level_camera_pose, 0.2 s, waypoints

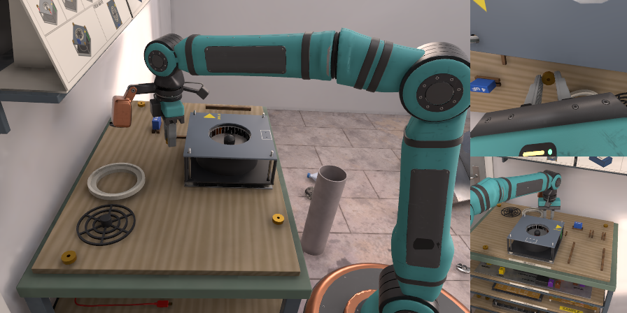R -140 483 779, -1 100 0, 39 1 -92, 25. Camera 560, 4 56 83, 100 -7 0
R465621445499600500539501408025

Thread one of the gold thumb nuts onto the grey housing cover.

R467605434500600499596500473017
